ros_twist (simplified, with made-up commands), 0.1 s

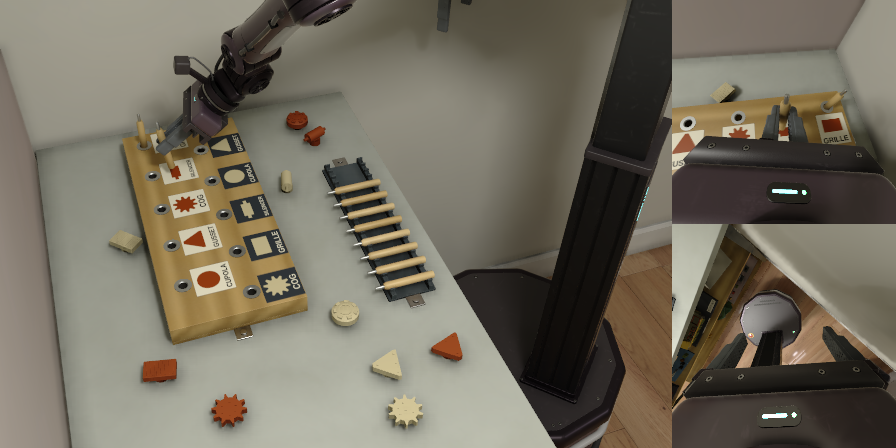R 278 -131 989, 0 0 -100, 0 -100 0, 110. L 592 401 908, 60 43 -67, 58 -81 0, 11. Base. Camera -206 1250 1788, 34 -64 -69, -88 -48 0

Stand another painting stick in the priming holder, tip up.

right_twist: {linear: {x: 0.000, y: 0.000, z: 0.000}, angular: {x: 0.00, y: 0.00, z: 0.00}}
right_gripper: {position: 0.110}
left_twist: {linear: {x: 0.065, y: 0.044, z: -0.028}, angular: {x: 0.14, y: -0.25, z: -0.01}}
left_gripper: {position: 0.000}
cmd_vel: {linear: {x: 0.000, y: 0.000}, angular: {z: 0.00}}
